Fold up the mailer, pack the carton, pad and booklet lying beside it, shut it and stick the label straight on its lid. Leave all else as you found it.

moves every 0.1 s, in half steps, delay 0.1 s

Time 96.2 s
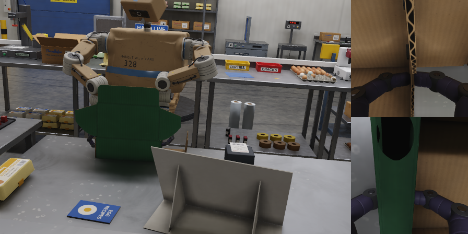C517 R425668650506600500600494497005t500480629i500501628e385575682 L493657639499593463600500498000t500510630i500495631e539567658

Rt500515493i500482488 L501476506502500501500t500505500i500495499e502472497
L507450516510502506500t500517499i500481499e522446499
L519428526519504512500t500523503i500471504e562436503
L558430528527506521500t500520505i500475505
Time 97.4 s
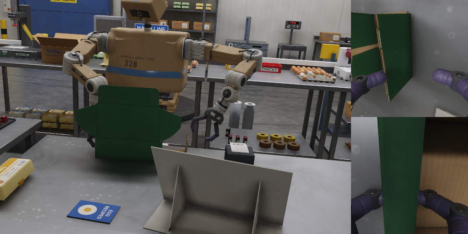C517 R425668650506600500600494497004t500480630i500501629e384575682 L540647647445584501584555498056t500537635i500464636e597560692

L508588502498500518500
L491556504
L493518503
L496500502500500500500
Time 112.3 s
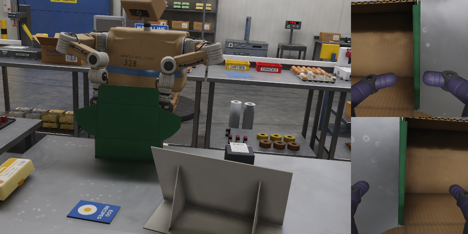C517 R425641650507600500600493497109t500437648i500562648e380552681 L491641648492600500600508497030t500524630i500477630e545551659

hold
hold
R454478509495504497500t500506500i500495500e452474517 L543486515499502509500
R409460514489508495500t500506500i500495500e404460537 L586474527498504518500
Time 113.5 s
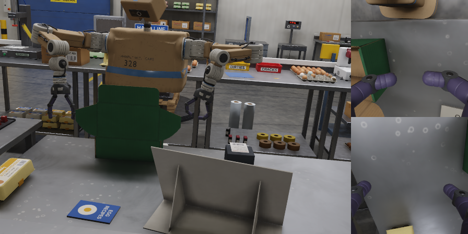C517 R375631653507599485596489474105t500437648i500558649e342546704 L533627665467594501594533492030t500524630i500477630e597552692

R386504521499528506500 L573462561510496506500
R395504522499526506500 L554462561512492503500
R434502516499516506500i500501500 L530474539
R474500508 L509488515506498499500
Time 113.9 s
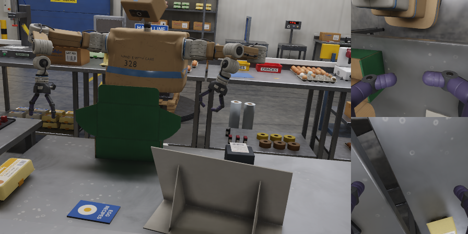C517 R352632658501599483589492456120t500432646i500568646e334547716 L547620678463593504593538498030t500524630i500477630e606556714

hold
hold
hold
hold
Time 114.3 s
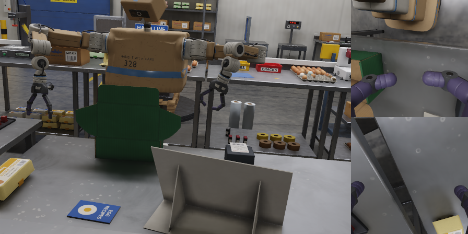C517 R350632658499599483589493455120t500431646i500568646e333547717 L548619678463593506593537499030t500524630i500477630e607556715

hold
R502496501
hold
hold
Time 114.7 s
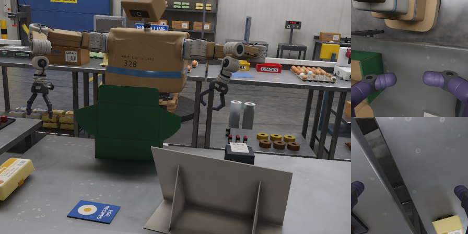C517 R351632658499598483589493455120t500431646i500568646e333547717 L548619678463593506593537499030t500524630i500477630e607556715

L501498503
hold
B500499503
B501495512
B502488524
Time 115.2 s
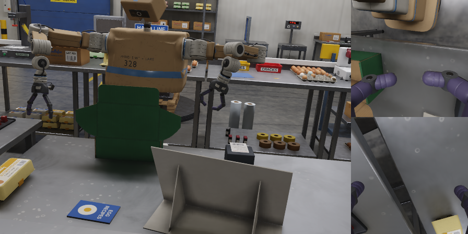C517 R351632657499598483590493456120t500431646i500568646e333547717 L548620679463593506593537499030t500524630i500477630e607556716

B503482536
B505478547
B506473558
B507469565
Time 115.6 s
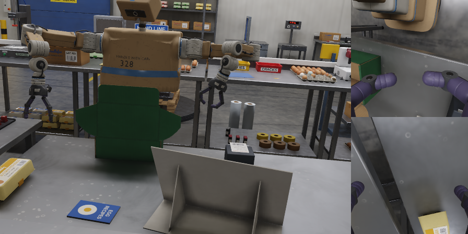C517 R354632645501598483593493465120t500431646i500568646e330547703 L547619687463593502592537508030t500524630i500477630e602556729

B508466572
B509464577
B509462579
B508463578
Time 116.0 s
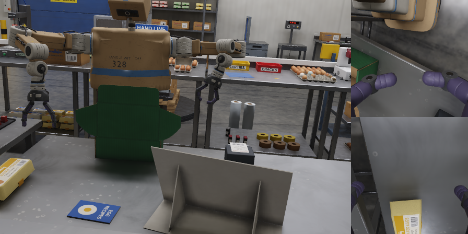C517 R363632623504599483599493485120t500431646i500568646e328547674 L544619703463593494589537527030t500524630i500477630e588556756

B508465574
B507467569
B507470564
B506475555
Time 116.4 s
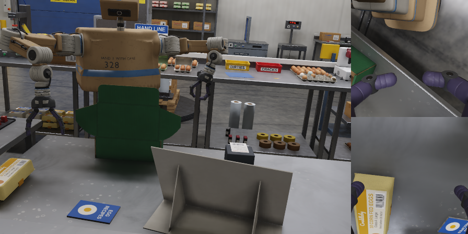C517 R379632598508599485599493510120t500431646i500568646e332547643 L535619720466593485579537548030t500524630i500477630e568556781

B504479544
B503484532
B502491518
hold
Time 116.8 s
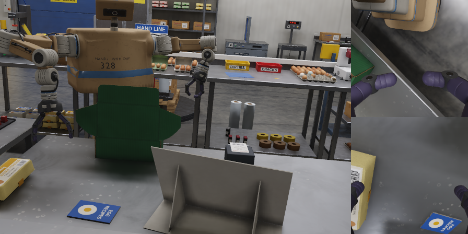C517 R389632588510599486597493521120t500431646i500568646e338547624 L529619728468593481573537557030t500524630i500477630e553556794

hold
hold
hold
hold
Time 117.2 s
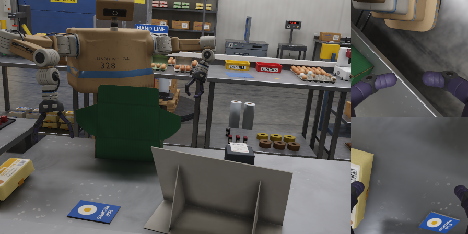C517 R390632588510599486597493522120t500431646i500568646e338547623 L529620728468593481573537558030t500524630i500477630e551556794

R459502482499510502500
R422506466496522502500
R403508464495526504500
R399506469494526506500
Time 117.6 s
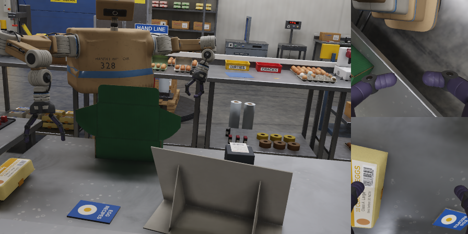C517 R379633583508598484599494512120t500432646i500568646e334548625 L529620728468593481573537558030t500524630i500477630e552556794

R399504473495526509500
R409502477495522509500
R442500488497514505500
R478498498
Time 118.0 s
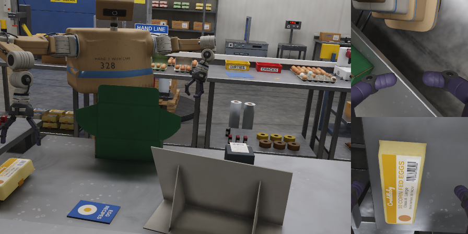C517 R359634577500598480600499495120t500432646i500568646e326551629 L529619728468593481573537558030t500524630i500477630e552556794

R497496501
hold
R499502497
R497528475497502501500
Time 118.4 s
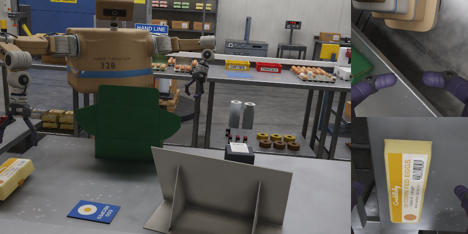C517 R358634577499598480600500494120t500432646i500568646e325551629 L529619728468593481573537558030t500524630i500477630e552556794

R494558449e546516472
R492570436e563522466
R491568434
R494564440
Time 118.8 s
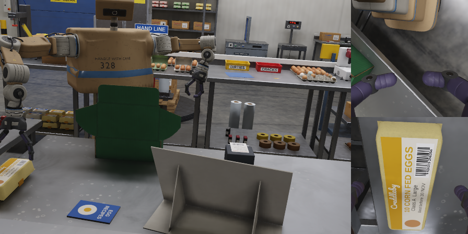C517 R357647566498598480600500493120t500432646i500568646e334554624 L529619728468593481573537558030t500524630i500477630e552556794

R496560446497500501500
R496546457
R498530473
R498514487
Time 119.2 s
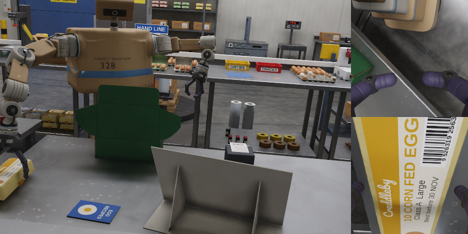C517 R356658555498598479600500493120t500432646i500568646e349564619 L529619728468593481573537558030t500524630i500477630e552556794

hold
hold
hold
Rt500506500i500495500
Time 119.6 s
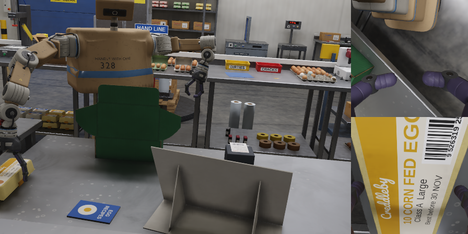C517 R356660554498598479600500493120t500432646i500568646e352567619 L529619728468593481573537558030t500524630i500477630e552556795

hold
Ri500495500
Rt500502500i500495500
Ri500495500
Rt500502500i500495500
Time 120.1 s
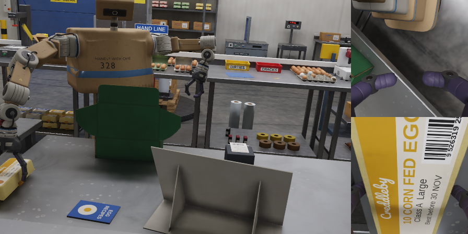C517 R356660554498598479600500493108t500438646i500562647e352567619 L529619728468593481573537558030t500524630i500477630e552556794

Rt500503500i500495500
Rt500503500i500495500
Rt500503500i500495500
Rt500503500i500495500
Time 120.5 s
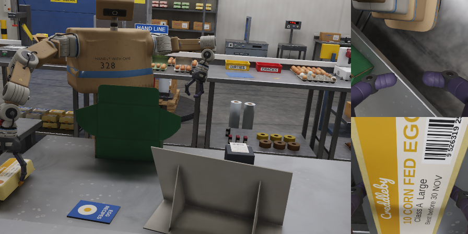C517 R356660554498598479600500493099t500441646i500556646e352567619 L529619728468593481573537558030t500524630i500477630e552556794

Rt500503500i500494500
Rt500504500i500499500
Rt500507501i500487501
Rt500516501i500473499
Rt500524500i500462496
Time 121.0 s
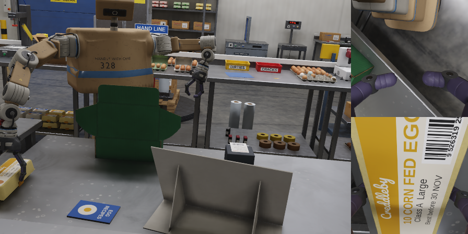C517 R356660554498598479600500493092t500444646i500553646e352567619 L529619728468593481573537558030t500524630i500477630e552556794

R499498502
Rt500526498i500462494
hold
hold
R498492503
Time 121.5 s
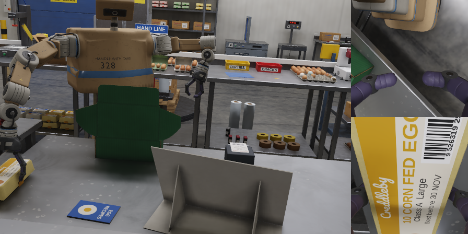C517 R356660554498598479600500493090t500445646i500551647e352567619 L529619728468593481573537558030t500524630i500477630e552556794

R498480503
R499460502
R502438501
R501430506
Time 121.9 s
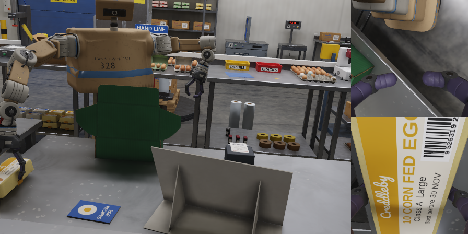C517 R356657554498598479600500493090t500445646i500551647e350564619 L529619728468593481573537558030t500524630i500477630e552556794

R501428506
R501450506
hold
hold
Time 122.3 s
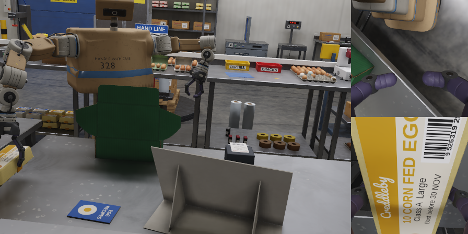C517 R356645554498598478600500493090t500445646i500551647e347556619 L529619728468593481573537558030t500524630i500477630e551556795

hold
hold
hold
R520456529500496500500
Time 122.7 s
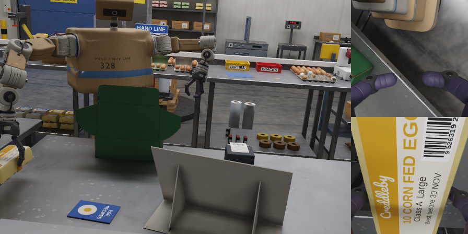C517 R356645554498598479600500493090t500445646i500551647e347557619 L529619728468593481573537558030t500524630i500477630e552556795

R539418552497490501500
R546400563496488500500
R546402566497488501500e463454522
R549402565497488501500e481454516
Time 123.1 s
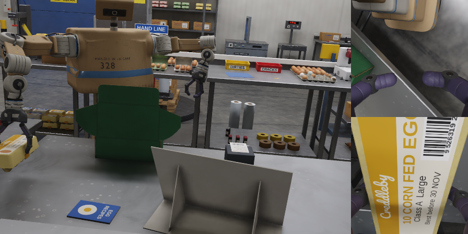C517 R362633562499597477600500499090t500445646i500551647e337549623 L529619728468593481573537558030t500524630i500477630e551556795

R547406564499488502500e491452515
R549406565500488500500e497442517
R550410568500488500500e505432519
R553410570499486502500e512424522
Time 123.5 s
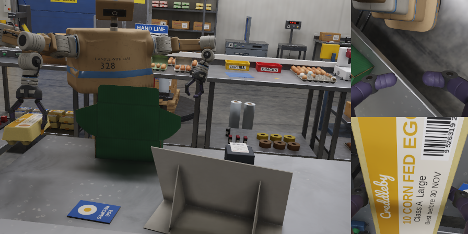C517 R371616574500597475600501506090t500445646i500551647e333539627 L529619728468593481573537558030t500524630i500477630e552556794

R552414572499484502500e519426523
R554414573499484502500e523422528
R548422567499486502500e525434527
R531446545e520458517
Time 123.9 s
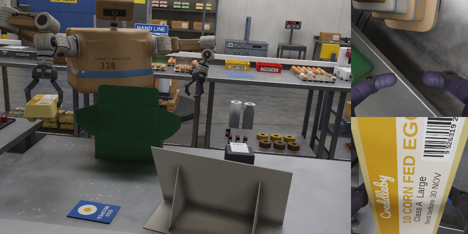C517 R383597589503596473598502518090t500445646i500551647e335524633 L529619728468593481573537558030t500524630i500477630e552556794

R510478518e511486505
R501492503e506496499
Re504498498
hold
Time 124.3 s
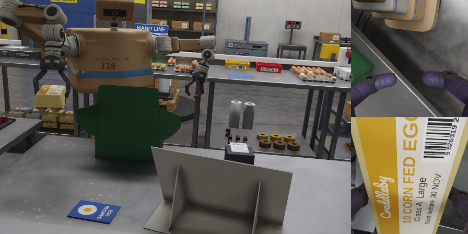C517 R387591595503596473598503521089t500445646i500551647e337519635 L529620728468593481573537558030t500524630i500477630e552556794

B499500501
B490501508
B476503519
B463505529
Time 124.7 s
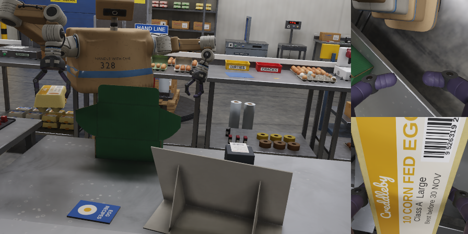C517 R388591595503596473597503522089t500445646i500551647e337519635 L529620730468593481572537558030t500524630i500477630e550556797

B460505531
R499492509500500500500 B468504525
B482503514
B488500505
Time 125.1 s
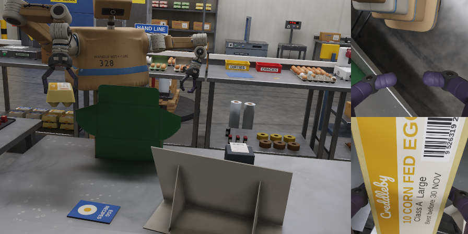C517 R392590609506596473595503530089t500445646i500551647e339519643 L521619755470593478567537564030t500524630i500477630e538556821

B482497500
B473496500
B474497500
B485498500
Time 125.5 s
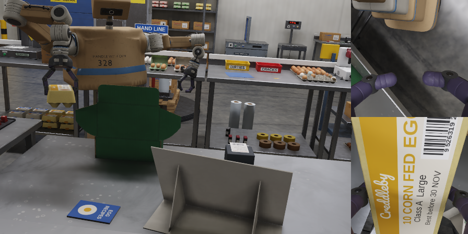C517 R390592611505597474595503531089t500445646i500551647e335519648 L518620758469593479567537565030t500524630i500477630e532556828

hold
hold
hold
hold
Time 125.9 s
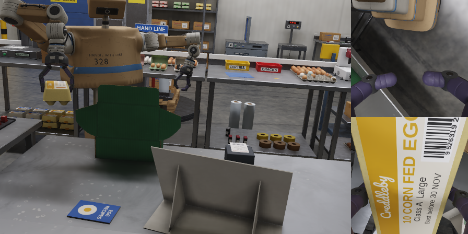C517 R386591616506596474595503531089t500445646i500551647e332519650 L514619763470593478567537565030t500524630i500477630e530556830

hold
hold
hold
hold
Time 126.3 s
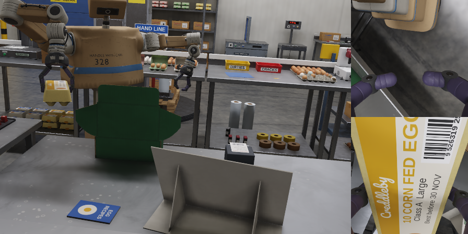C517 R386591616506596474595503531089t500445646i500551647e332519651 L514619763470593478567537565030t500524630i500477630e530556831

hold
R519456538500492500500e512464522
R539420573500484500500e524438538
R553408594499478502500e532432543
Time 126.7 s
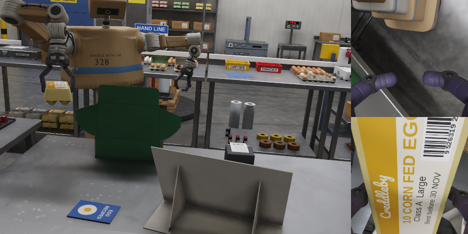C517 R388589618506596474594503533089t500445646i500551647e333516652 L514619762470593478567537565030t500524630i500477630e530556831

R558418592499476502500e540432550
R566426592501474503500e546434554
R571436595501472503500e552446549
R577452597501466503500e560458539
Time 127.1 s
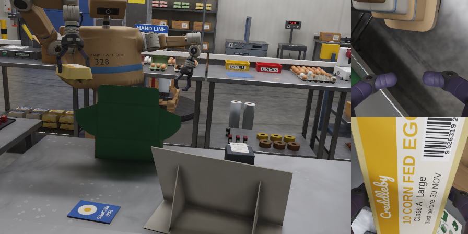C517 R400572637509596474587505548089t500445646i500551647e340502662 L514619763470593478567537565030t500524630i500477630e530556831

R582466595502462504500e566468534
R590488590504458505500
R596514580505456503500
R593544562505454503500
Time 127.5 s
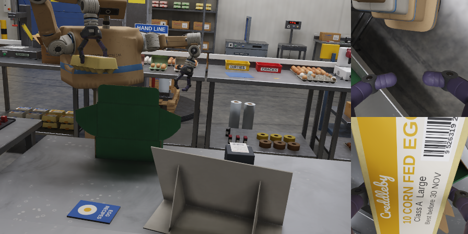C517 R418566656512597478571507570089t500445646i500551647e354495670 L514620763470593478567537565030t500524630i500477630e530556830

R587566542506452501500
R579586520506456499500
R571600504506458499500
R563608489506462499500
